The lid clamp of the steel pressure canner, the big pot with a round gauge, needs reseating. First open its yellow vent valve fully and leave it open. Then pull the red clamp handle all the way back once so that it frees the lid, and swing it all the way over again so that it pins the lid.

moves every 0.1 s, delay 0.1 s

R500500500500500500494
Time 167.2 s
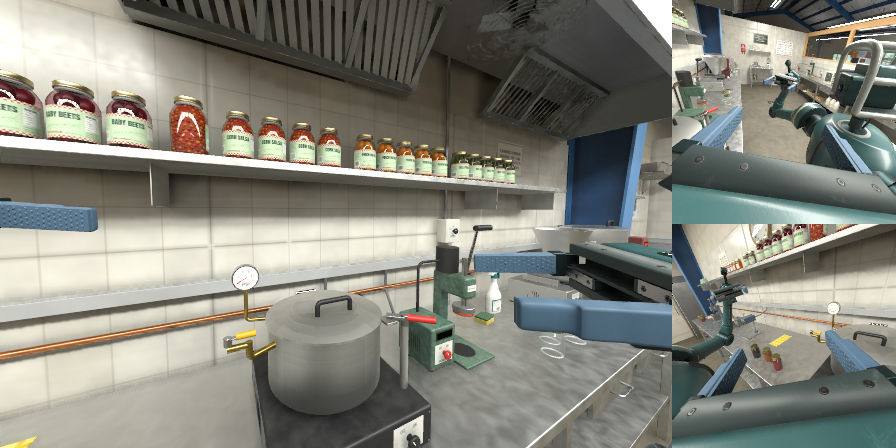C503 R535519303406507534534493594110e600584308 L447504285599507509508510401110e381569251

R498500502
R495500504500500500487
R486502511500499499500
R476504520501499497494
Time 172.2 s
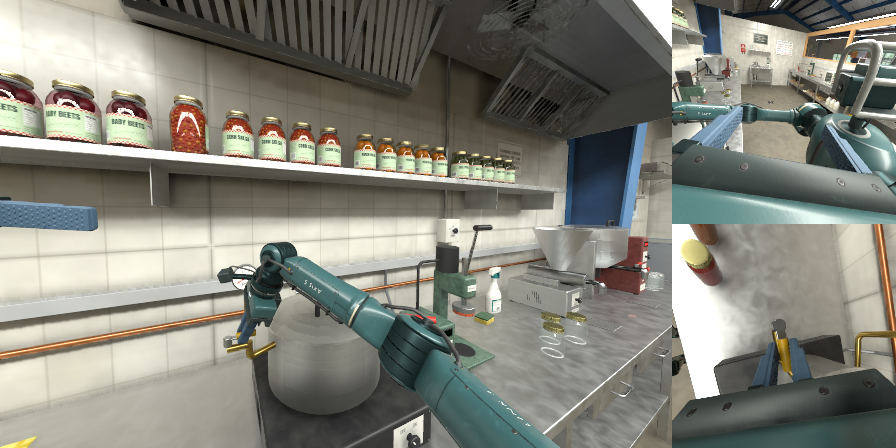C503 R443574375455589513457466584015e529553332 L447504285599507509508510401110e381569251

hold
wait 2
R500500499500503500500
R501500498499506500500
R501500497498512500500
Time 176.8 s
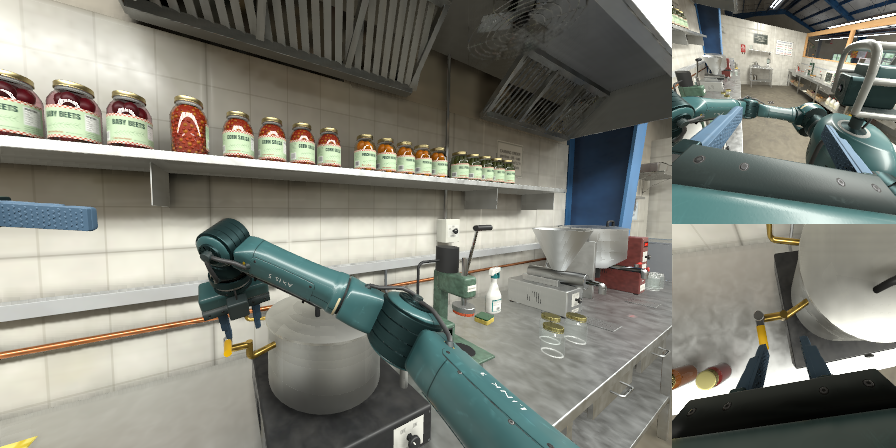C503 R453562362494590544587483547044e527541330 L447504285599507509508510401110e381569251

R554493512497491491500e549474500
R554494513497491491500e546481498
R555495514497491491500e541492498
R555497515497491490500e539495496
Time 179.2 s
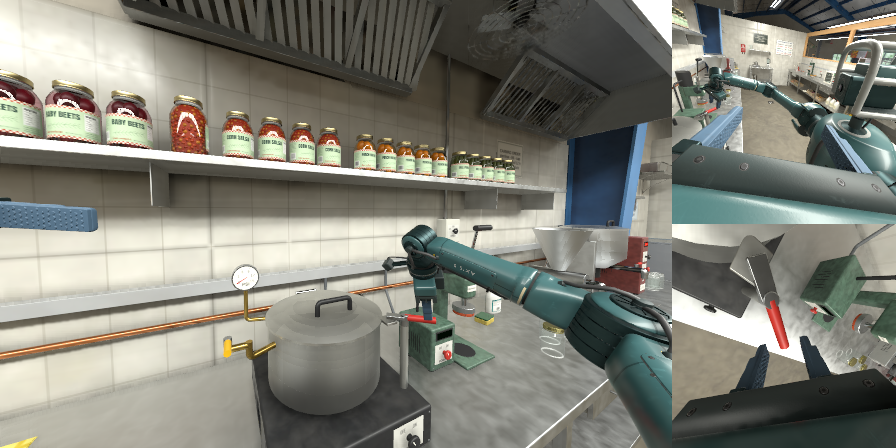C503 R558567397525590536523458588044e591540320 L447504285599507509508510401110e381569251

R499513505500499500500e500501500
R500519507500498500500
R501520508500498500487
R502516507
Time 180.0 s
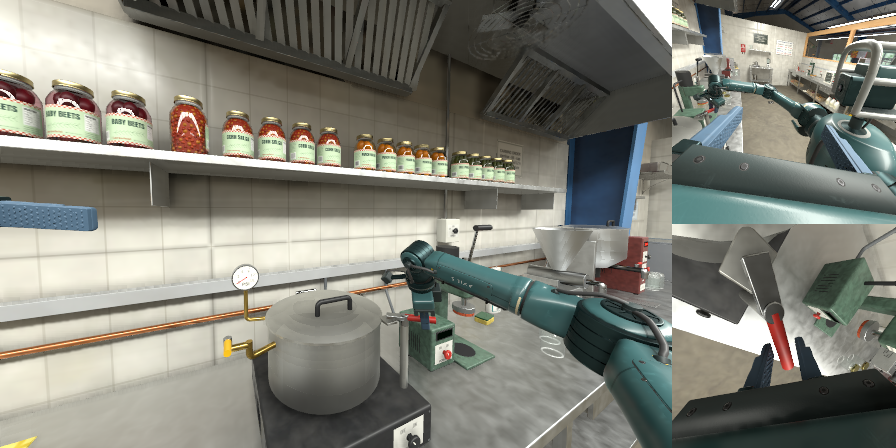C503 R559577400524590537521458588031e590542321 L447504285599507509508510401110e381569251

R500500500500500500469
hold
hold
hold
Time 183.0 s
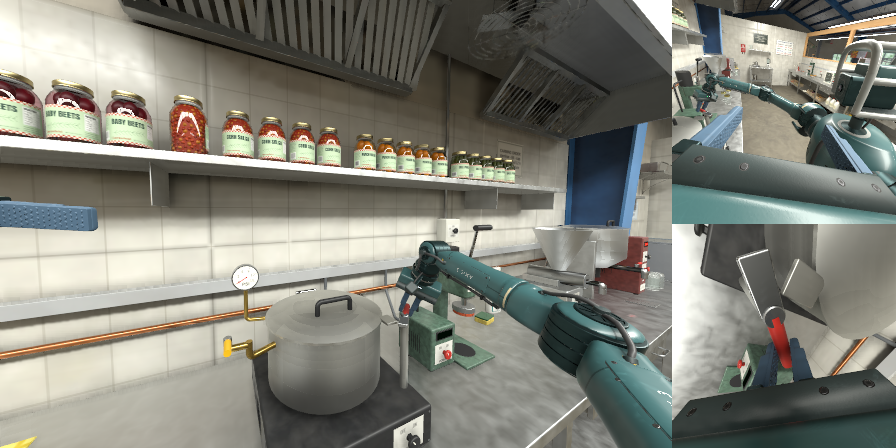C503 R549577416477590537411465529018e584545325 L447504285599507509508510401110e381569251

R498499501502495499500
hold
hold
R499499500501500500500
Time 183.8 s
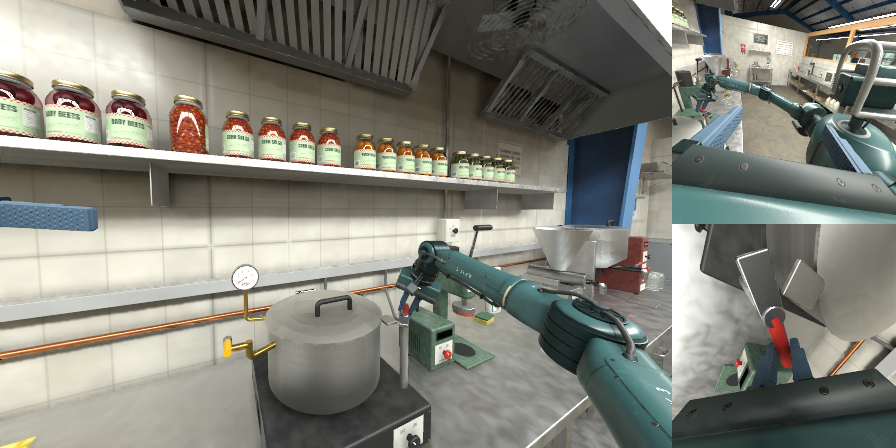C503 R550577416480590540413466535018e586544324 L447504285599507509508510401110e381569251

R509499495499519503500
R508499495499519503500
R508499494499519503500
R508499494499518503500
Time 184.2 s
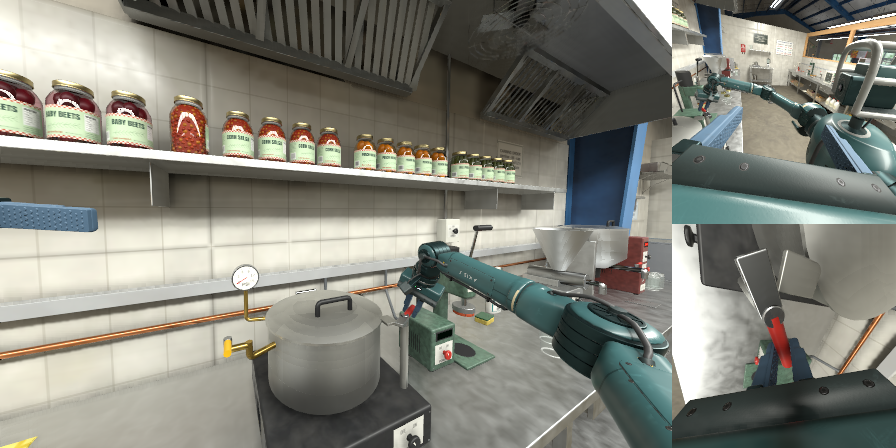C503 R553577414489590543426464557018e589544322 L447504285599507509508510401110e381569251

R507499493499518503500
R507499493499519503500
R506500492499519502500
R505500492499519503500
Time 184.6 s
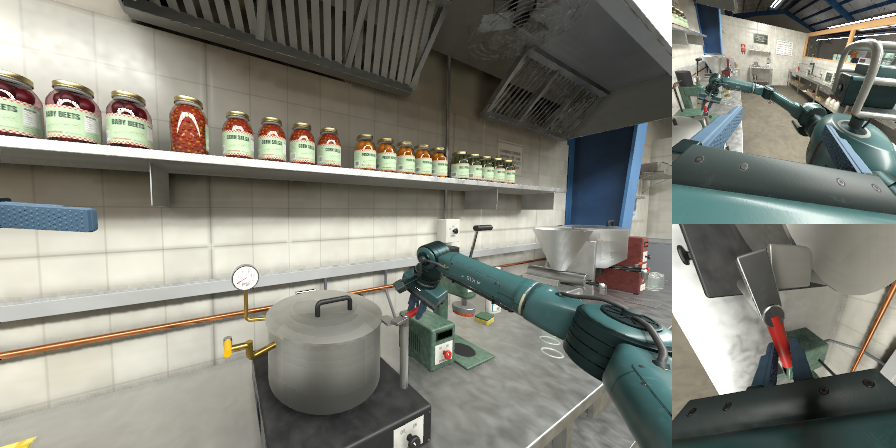C503 R556577411499589545445462574018e591544320 L447504285599507509508510401110e381569251

R505500492499518503500
R504500491499518503500
R504500491499519503500
R503500491499519504500
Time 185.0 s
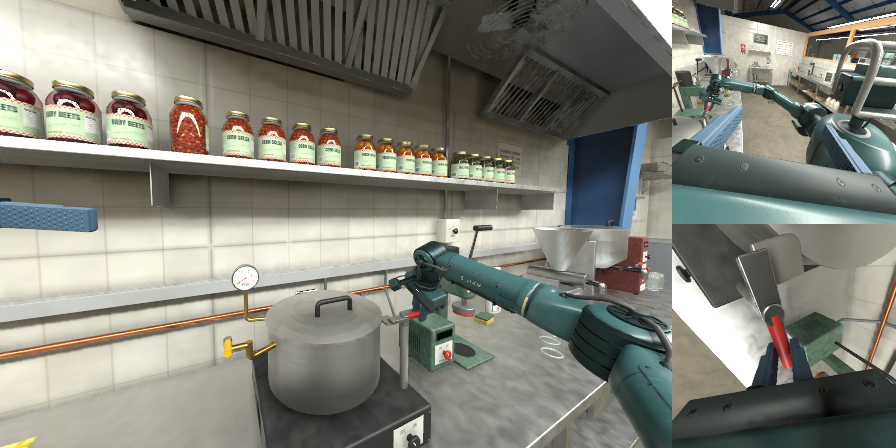C503 R558577409507589545465460585018e592544320 L447504285599507509508510401110e381569251

R502500491500518504500
R501500491500518503500
R501500491500519503500
R500500491500519504500e498495500
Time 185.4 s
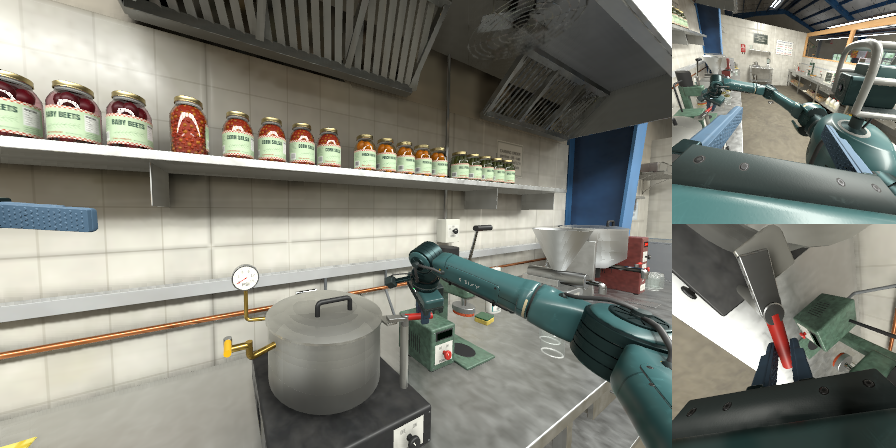C503 R559577404517589542493459591018e592544320 L447504285599507509508510401110e381569251

R499500491500518504500
R499500491500517504500
R498500492501516504500
R498500494501512503500
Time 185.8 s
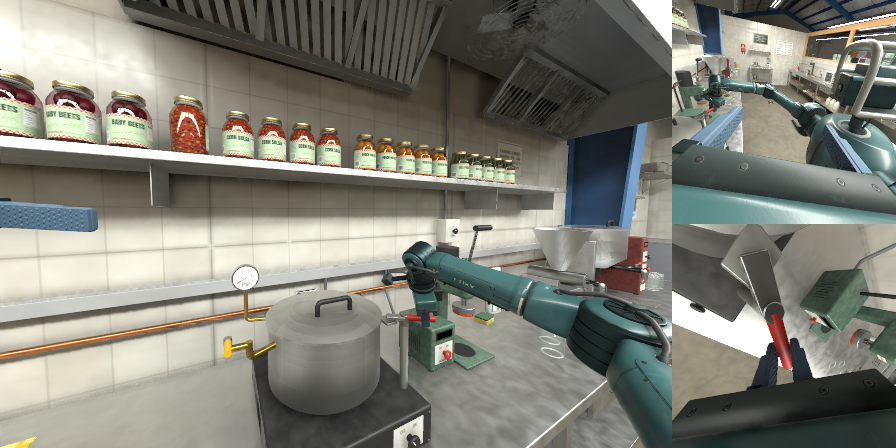C503 R559577401524589538515458589018e591542320 L447504285599507509508510401110e381569251

R498500497500507502500
hold
R499500498
hold
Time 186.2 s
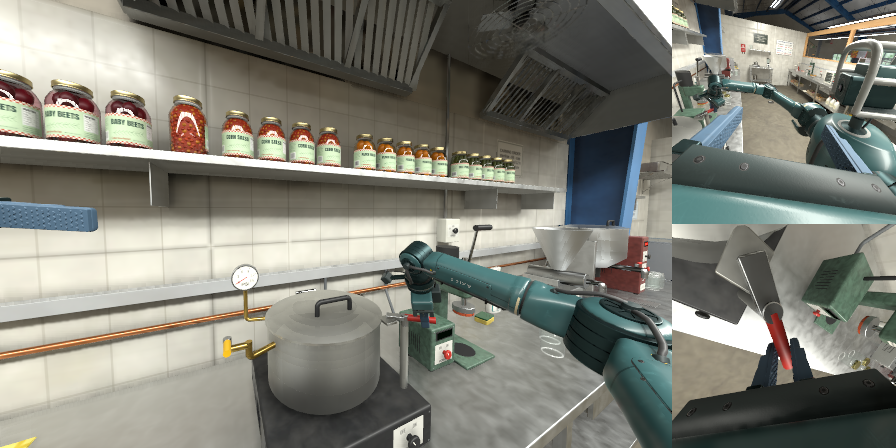C503 R559577400526589537524457587018e590542320 L447504285599507509508510401110e381569251

hold
R500499499500500500500
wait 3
R500500500500500500500
hold
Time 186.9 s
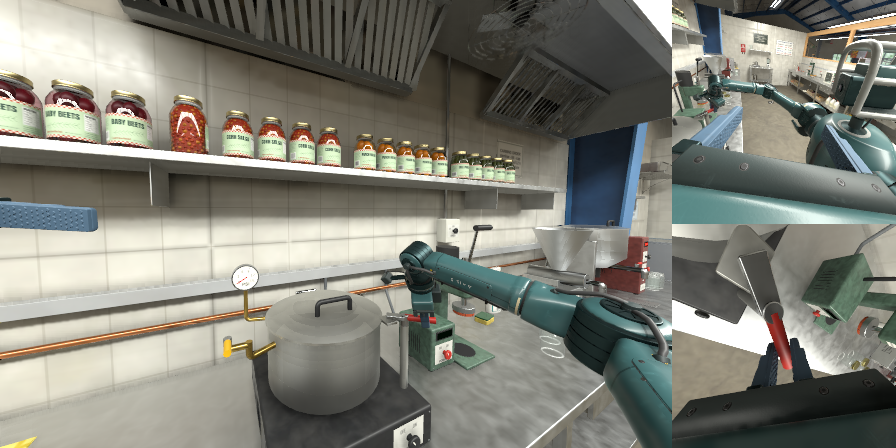C503 R559577400526589537523457587018e590542321 L447504285599507509508510401110e381569251

hold
hold
R500500500500501500513
hold
hold
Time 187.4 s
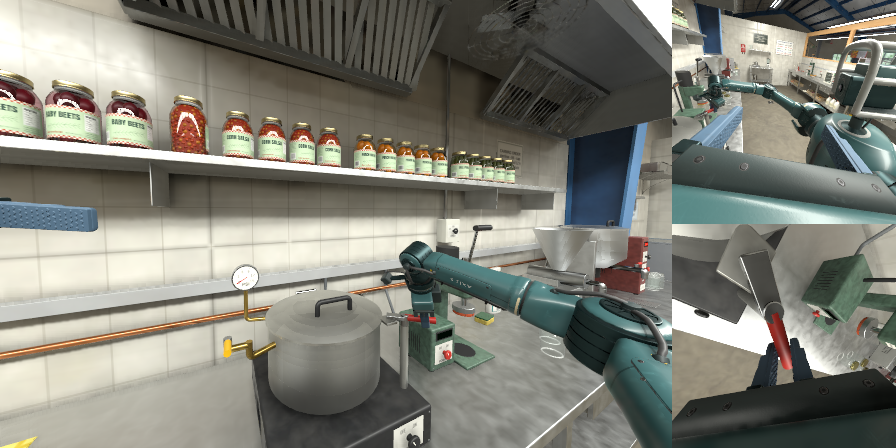C503 R559577400526589537523457588027e590542321 L447504285599507509508510401110e381569251

hold
R500499499500501501518
R498496497500502501500
R496490493500503502528
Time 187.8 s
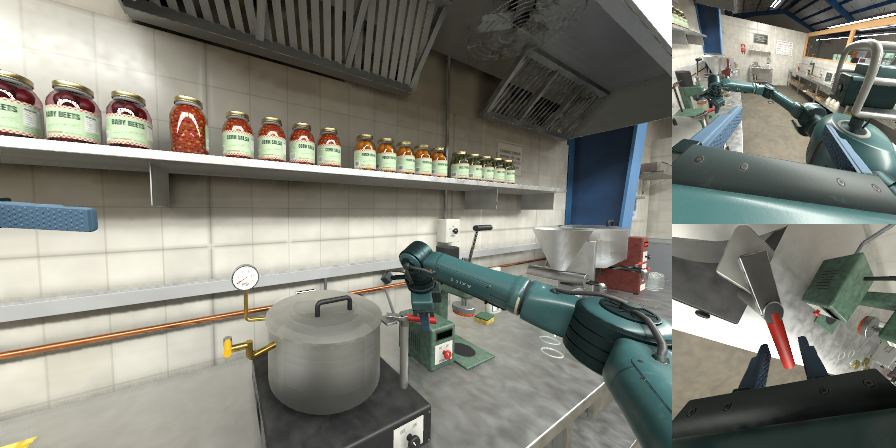C503 R559576400526589536525457587049e590542321 L447504285599507509508510401110e381569251

R493479486
R491469480500501501528
R490464476
R490464473500500500528
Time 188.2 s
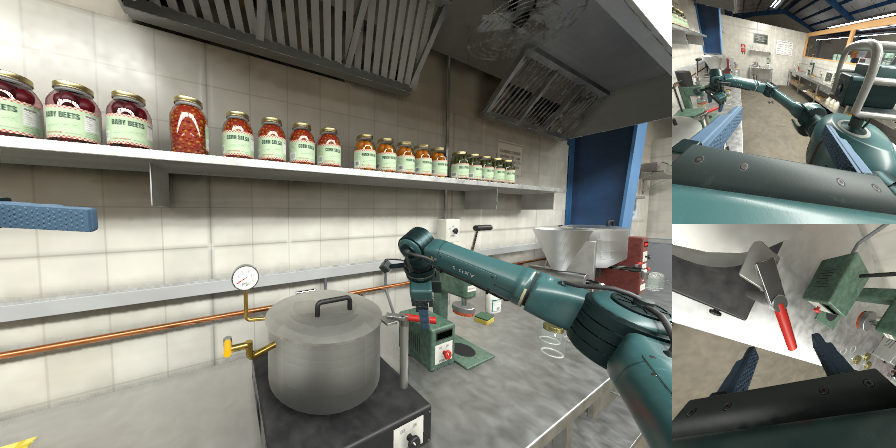C503 R555565392526590536527457586084e591539319 L447504285599507509508510401110e381569251

R491465471
R492466471499500500517
R492468473e500481493
R492473476e500478491
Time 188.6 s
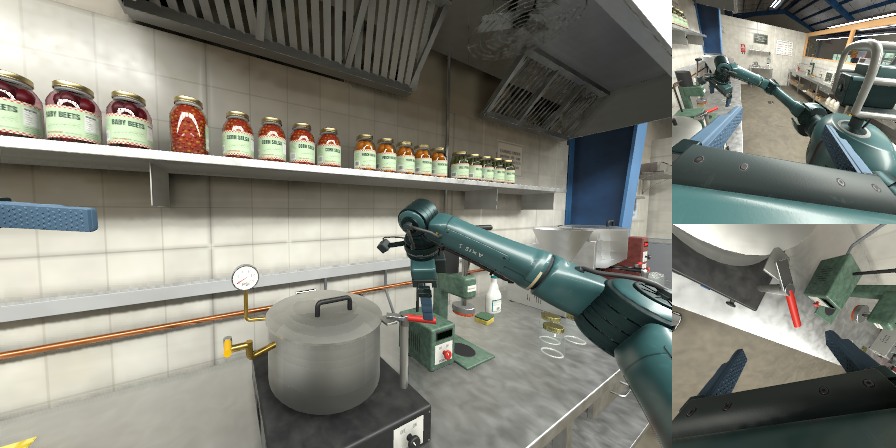C503 R552551381526590536527457586110e592535318 L447504285599507509508510401110e381569251

R495482483e501484492
R498491491e500491496
R500497497
hold
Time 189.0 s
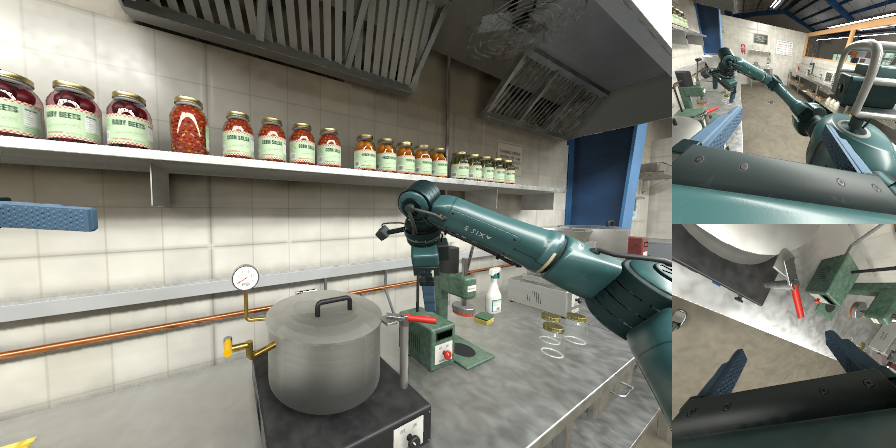C503 R551545375526590536527457586110e592528314 L447504285599507509508510401110e381569251

hold
hold
hold
hold
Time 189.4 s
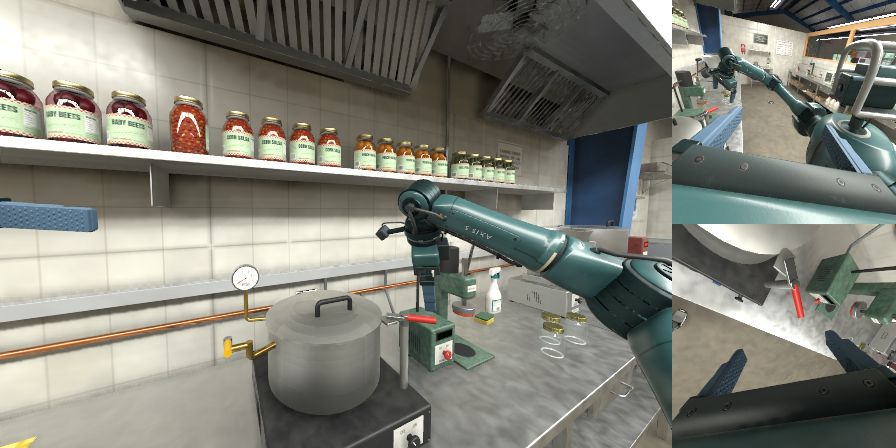C503 R551545375526590536527458587110e592528315 L447504285599507509508510401110e381569251

hold
hold
hold
hold
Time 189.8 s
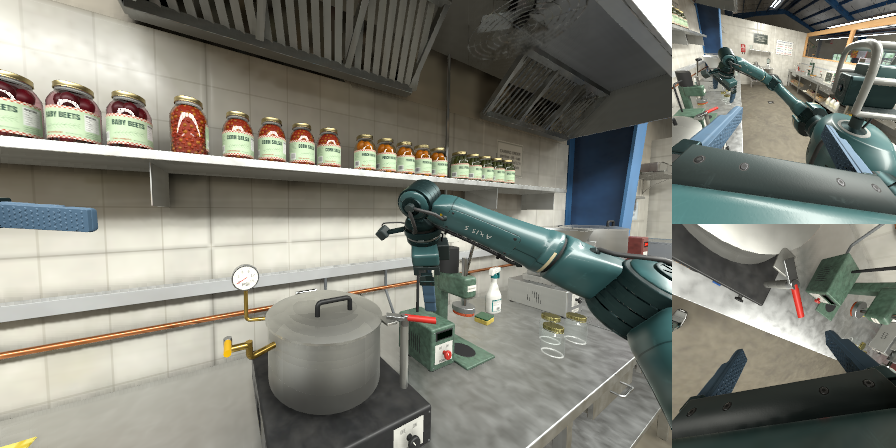C503 R551545375526590536527458587110e592528315 L447504285599507509508510401110e381569251

done
